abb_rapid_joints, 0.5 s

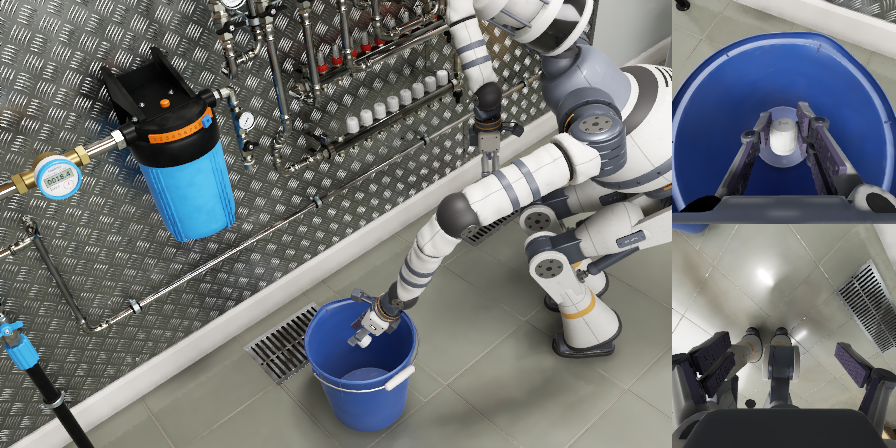R joints 169 7 41 144 -91 -33 118, 261 -96 486, -6 0 -100, 0 -100 0, 120. L joints 119 23 21 63 130 -13 1, 599 261 264, 54 -19 -82, -34 -94 -1, 31. Torso joints 149. Camera 392 1298 1498, 16 -75 -64, -99 -11 -12
T_ROB_R: MoveAbsJ [169.4,7.0,40.7,143.7,-91.4,-33.3,118.0], vmax, fine, tool0;
T_ROB_R: g_MoveTo 120.0;
T_ROB_L: MoveAbsJ [119.3,22.7,21.0,63.1,130.2,-12.5,1.4], vmax, fine, tool0;
T_ROB_L: g_MoveTo 31.3;
Set_torso [149.1];

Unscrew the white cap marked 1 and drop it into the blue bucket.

T_ROB_L: g_MoveTo 83.1;
